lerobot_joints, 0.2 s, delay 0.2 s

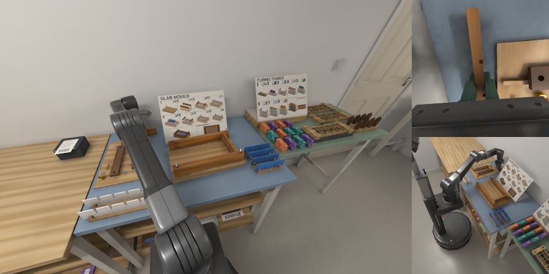R joints -19 75 19 -1 82 110, 814 188 882, 7 0 -100, -100 1 -7, 13. Torso joints 437. Base. Camera -84 -21 1491, 75 -21 -62, -26 -97 0
{"j1.pos": -19.3, "j2.pos": 74.6, "j3.pos": 19.5, "j4.pos": -1.5, "j5.pos": 82.2, "j6.pos": 110.0, "grip.pos": 12, "t1.pos": 437.3, "forward.pos": 0.0, "left.pos": 0.0, "turn_left.pos": 0.0}

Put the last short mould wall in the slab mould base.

{"j1.pos": -19.2, "j2.pos": 73.2, "j3.pos": 17.9, "j4.pos": -1.5, "j5.pos": 85.1, "j6.pos": 109.9, "grip.pos": 0, "t1.pos": 437.4, "forward.pos": 0.0, "left.pos": -0.1, "turn_left.pos": 0.0}
